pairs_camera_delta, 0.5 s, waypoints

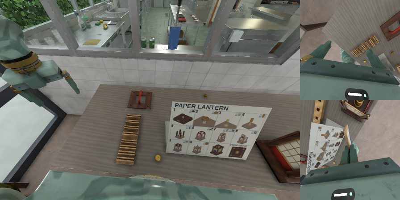R 524 92 227, 0 64 77, 59 62 -51, 4. L -338 -14 372, 0 64 77, 87 -39 32, 110. Base. Camera 1413, 0 -64 -77

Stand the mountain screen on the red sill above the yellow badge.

R: position x=+100 y=+18 z=-17 rotation rx=+0.0 ry=+14.1 rz=+16.0 grip=-4 | L: position x=+0 y=+0 z=+0 | base forward=+0 left=+0 turn_left=+0.0
